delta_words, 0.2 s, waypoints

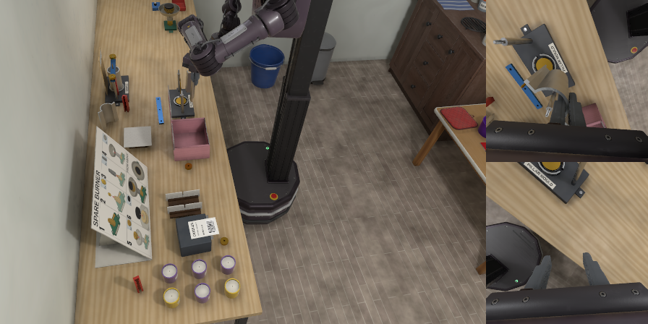R -44 1173 1616, -36 93 -11, -78 -24 58, 50. L -121 1135 1391, -8 100 -5, 94 6 -35, 5. Base. Camera 2105, 7 77 64, 100 -9 0

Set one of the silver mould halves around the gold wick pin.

R down 1 away 2 tipaway 0 L left 24 down 19 away 30 tipnear 3 cw 6 tipright 5 close 4 B500500500
